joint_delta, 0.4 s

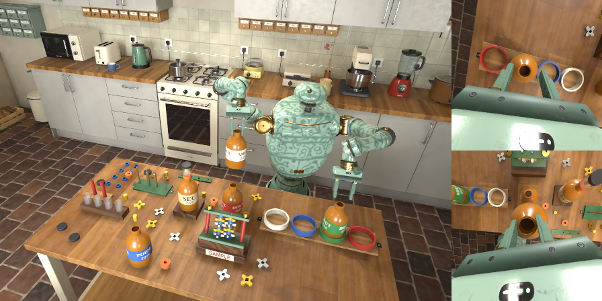R joints 33 130 12 107 162 -103 -127, 402 -400 412, 39 -2 -92, -1 -100 2, 37. L joints 122 16 -92 74 -120 97 16, 648 49 247, 38 -9 -92, -24 -97 0, 54. Torso joints 221. Base. Camera 1628 -476 1106, -84 2 -54, 1 100 2

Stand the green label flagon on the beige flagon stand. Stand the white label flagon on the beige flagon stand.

R503507503498508496502464 L500506501508500499503500 B497501506
